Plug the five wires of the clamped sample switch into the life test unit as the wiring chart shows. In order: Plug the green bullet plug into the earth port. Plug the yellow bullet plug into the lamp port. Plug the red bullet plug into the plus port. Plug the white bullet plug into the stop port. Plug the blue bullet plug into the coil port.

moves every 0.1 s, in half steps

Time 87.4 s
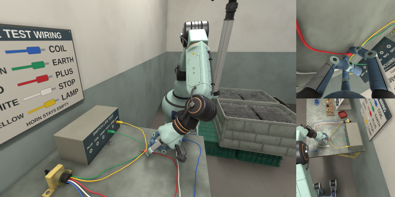C522 R499593359440579513423438517029t500529603i517510646m484510646e549489417

R470502507m498500502
R472500506m498499502
R487500503
R503500499i501499500m498498501
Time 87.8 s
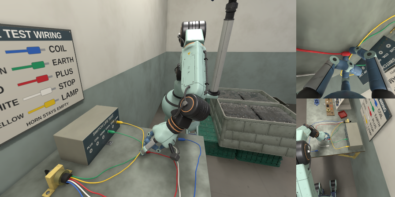C522 R495593360440579513423438517029t500529603i516510647m483510648e547489417

Rm499497499
Ri501500499m500496497
Rm500496496
Rm502497496
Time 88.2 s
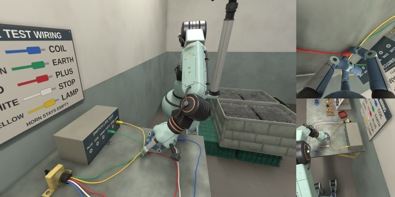C522 R496593360440579513423438517028t500529603i517509646m483507645e547489417

Rm502499498
Rm502502500
Rm500503502
Rm499502503
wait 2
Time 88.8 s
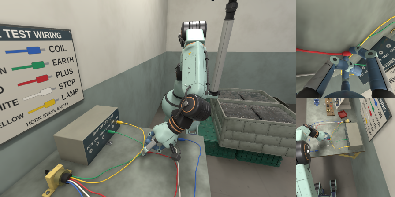C522 R496593360440579513423438517029t500529603i517509646m483509646e547489417

Ri498499500
Ri487493496m502499500
Rm514492495
Ri486492495m515492494
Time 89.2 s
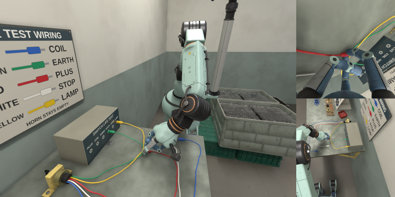C522 R496592360440579513423438517020t500529603i509505644m487507646e547489417

Ri487492493m516491492
Ri485492491m517491489
hold
Rt500500499
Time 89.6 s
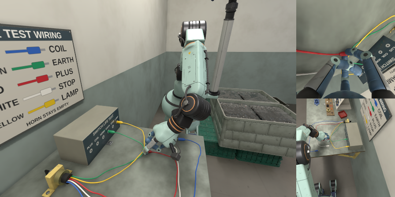C522 R496592360439578513423438517017t500529603i508502644m488504645e547489418

Rt500499498i486495492m517495491
hold
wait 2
Rt500500501i503502499m499502499
Ri508505500m492505499
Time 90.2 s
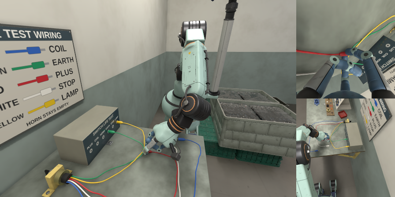C522 R496592360439579513423438517018t500528601i510503644m487505645e547489418

Rt500501501i508505499
Ri508505499m491504498
Ri507504501m496502501
Rt500500499i503503502m501501502
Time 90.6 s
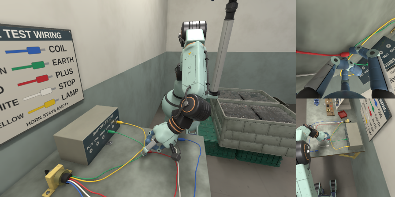C522 R496593360440579513423438517032t500529602i519508643m479509644e547489417

Ri500501503m503500503
Rt500499499i498500502m504500502
hold
Ri498500501
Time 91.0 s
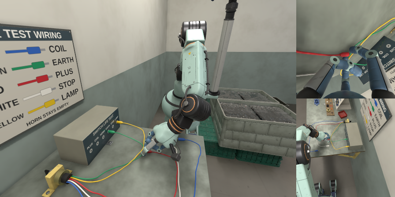C522 R496593360440579513423438517029t500528601i518509646m483510647e547489417

Rt500500501
hold
Rt500501502
R504498500500502500500
R509498500
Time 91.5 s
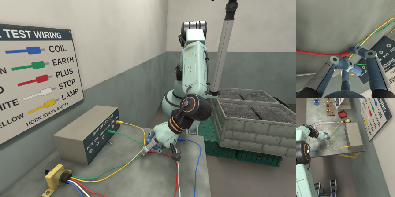C522 R497592360440579514423438518029t500529603i517509647m483509647e547489417

R508498502501502498500
hold
R500500500500500500500
hold
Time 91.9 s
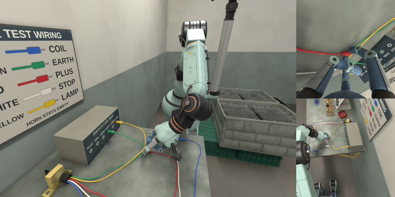C522 R497592360440579514423439518029t500529603i517509647m483509647e548489417

Ri495498500m505497500
Ri486492495m514492495
Ri486492494m514492494
Ri486492493m515492493
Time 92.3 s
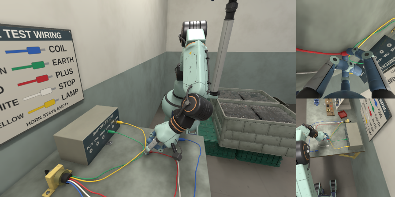C522 R497592360440579514423439518019t500529603i510504645m489505645e548489417

Ri484492491m516492491
Rm516494491
Rt500499499i484495491
Rt500499498
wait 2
